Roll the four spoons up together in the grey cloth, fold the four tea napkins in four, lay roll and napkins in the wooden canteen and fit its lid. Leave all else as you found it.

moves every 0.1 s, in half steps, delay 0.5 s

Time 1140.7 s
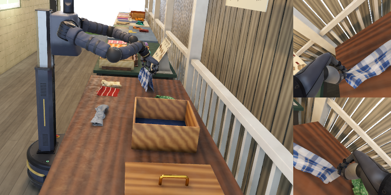C519 R522636770500600500598500520000t514539625i524548625m506550625r490543556l478542551e460593693 L510637827499600501402500479000t515463624i523452625m506451625r490457556l478458551e433585884

R525502504500506500500 L535502507500506500500
R521502505 L529502506500504500500e512494486
R517500503499502498500 L523502505500504500500e509490491
R512500503499502498500 L518502504e504496495
R508500501500502500500 L512500503
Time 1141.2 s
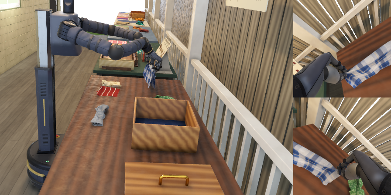C519 R528631771500600500599500515000t514539625i524548625m506550625r490543556l478542551e462590698 L519632828500600500401500484000t515463624i523452625m506451625r490457556l478458551e436582881

R504500499 L506500501
hold
hold
hold
R500500500
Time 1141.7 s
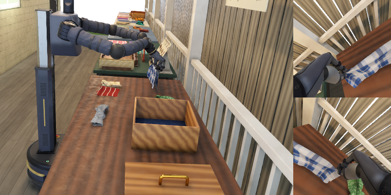C519 R533631772500600500599500512000t514539625i524548625m506550625r490543556l478542551e464589702 L526633830499600500401499488000t515463624i523452625m506451625r490457556l478458551e439581878

hold
hold
hold
hold
hold
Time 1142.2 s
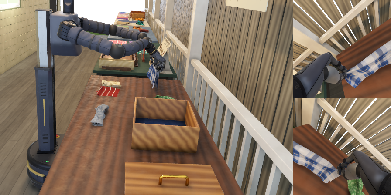C519 R534631772500600500599500512000t514539625i524548625m506550625r490543556l478542551e464589703 L527633830499600500401499488000t515463624i523452625m506451625r490457556l478458551e439581877

hold
hold
hold
hold
R494506499500500497500 L497504500500502497500
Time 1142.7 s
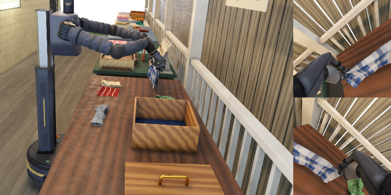C519 R534631772500600500599500512000t514539625i524548625m506550625r490543556l478542551e464589703 L527633830499600500401499488000t515463624i523452625m506451625r490457556l478458551e439581877

R492512499501500494500e496504488 L493508497500502493500
R486518498501502492500 L488514497500500490500
R480522497502502489500 L482516498502500489500
R473522497502500489500 L473518497502502489500
R467518494502500486500 L465516496502502486500
R457518494501500484500 L458516496501500484500
R454518494501500484500 L455514495500500483500
R455516495501500484500 L454516494501500484500
